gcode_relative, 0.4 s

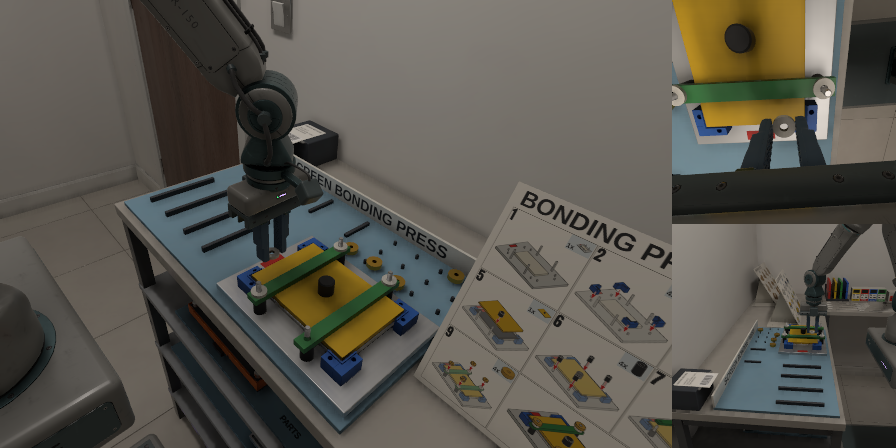R 426 -63 925, 0 0 -100, -100 -1 0, 23. Base. Camera 121 -455 1323, 62 54 -58, 69 -72 7

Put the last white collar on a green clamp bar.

G91 G1 X-37.2 Y-102.4 Z15.1 A0.2 B-0.1 C0.0 S0.0
